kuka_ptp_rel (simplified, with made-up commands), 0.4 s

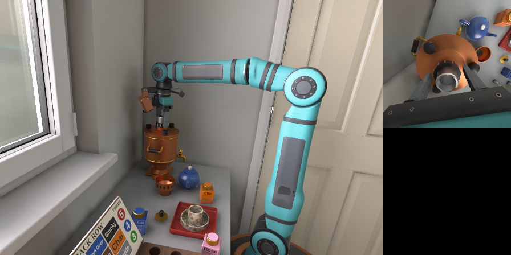R joints -7 -4 100 0 84 -58, 609 64 258, 0 0 -100, -91 42 0, 70. Camera -66 806 558, 54 -79 -30, -81 -58 8

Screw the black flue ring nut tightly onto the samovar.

PTP_REL {A1 0.01, A2 0.04, A3 -0.01, A4 0.08, A5 0.08, A6 -2.70}
GRIP(29.7)
